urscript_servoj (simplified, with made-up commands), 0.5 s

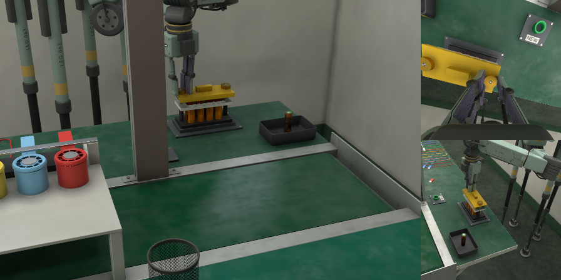R joints -43 103 76 108 73 99 122, 670 -99 122, 0 0 -100, -16 -99 0, 23. Torso joints 547. Camera 1672 -971 633, -64 63 -45, 70 72 1
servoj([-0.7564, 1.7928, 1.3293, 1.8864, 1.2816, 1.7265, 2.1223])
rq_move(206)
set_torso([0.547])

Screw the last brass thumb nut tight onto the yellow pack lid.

servoj([-0.7530, 1.7523, 1.2993, 1.8934, 1.3089, 1.7611, 2.8688])
rq_move(174)
